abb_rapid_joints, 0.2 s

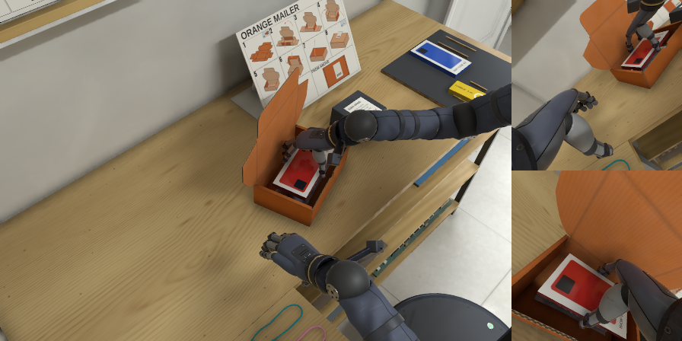R joints 35 9 -45 89 1 -80 47, 601 -36 919, 7 -1 -100, 100 -3 7, 90, tips 15 -6 124, 24 100 126, 6 98 125, -10 43 56, -22 42 51. L joints 4 51 -13 117 48 -50 5, 507 266 964, 22 -11 -97, -88 41 -25, 84, tips 15 3 124, 21 -96 125, 4 -96 125, -13 -97 122, -28 -96 107. Torso joints 789. Base. Camera 348 742 1855, 29 -58 -76, -89 -45 0
T_ROB_R: MoveAbsJ [35.0,8.5,-45.0,88.8,0.8,-79.6,46.6], vmax, fine, tool0;
T_ROB_R: g_MoveTo 89.8;
T_ROB_R: Set_thumb [15.3,-5.7,124.5];
T_ROB_R: Set_index [23.6,99.8,126.0];
T_ROB_R: Set_middle [6.1,98.3,125.4];
T_ROB_R: Set_ring [-10.0,43.1,55.7];
T_ROB_R: Set_little [-21.9,41.5,51.1];
T_ROB_L: MoveAbsJ [3.6,51.0,-12.6,117.4,47.7,-49.9,5.3], vmax, fine, tool0;
T_ROB_L: g_MoveTo 83.9;
T_ROB_L: Set_thumb [14.6,2.6,124.1];
T_ROB_L: Set_index [21.1,-96.2,125.3];
T_ROB_L: Set_middle [4.3,-96.3,125.3];
T_ROB_L: Set_ring [-12.7,-97.1,122.0];
T_ROB_L: Set_little [-27.6,-95.9,106.6];
Set_torso [789.4];
Set_base [0.0,0.0,0.0];

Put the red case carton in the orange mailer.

T_ROB_R: MoveAbsJ [34.6,7.7,-45.1,83.5,1.5,-75.6,46.7], vmax, fine, tool0;
T_ROB_R: g_MoveTo 75.2;
T_ROB_R: Set_thumb [15.0,13.9,126.7];
T_ROB_R: Set_index [22.6,91.7,127.7];
T_ROB_R: Set_middle [6.0,85.2,125.2];
T_ROB_R: Set_ring [-10.1,43.4,55.6];
T_ROB_R: Set_little [-21.5,41.5,51.0];
T_ROB_L: g_MoveTo 84.5;
T_ROB_L: Set_thumb [14.4,2.6,124.1];
T_ROB_L: Set_index [21.2,-95.7,125.9];
T_ROB_L: Set_middle [4.3,-95.6,125.3];
T_ROB_L: Set_ring [-12.7,-97.2,122.0];
T_ROB_L: Set_little [-28.0,-97.6,105.6];
Set_base [0.1,-0.1,0.0];
